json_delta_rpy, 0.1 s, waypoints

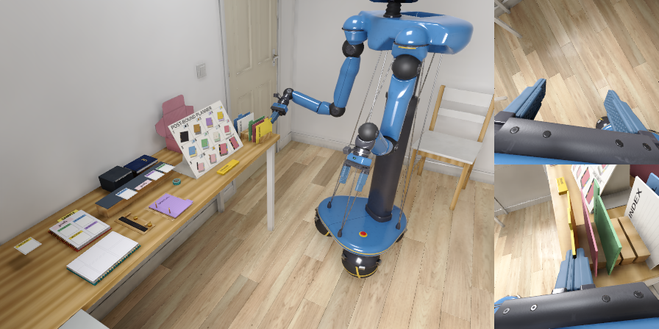R 495 -364 101, 69 49 -53, 57 -82 0, 3. L 444 457 142, 39 25 -89, 10 -97 -23, 94. Base. Camera 1131 1431 919, -22 -83 -51, -96 27 -4

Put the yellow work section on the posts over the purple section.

{"right": {"position": {"x": 0.1, "y": -0.1, "z": 19.9}, "rotation": {"roll": 0.0, "pitch": 0.0, "yaw": 0.8}, "grip": 0.00}, "left": {"position": {"x": -0.1, "y": 0.0, "z": 0.4}}, "base": {"forward": -0.6, "left": -0.3, "turn_left": 0.0}}
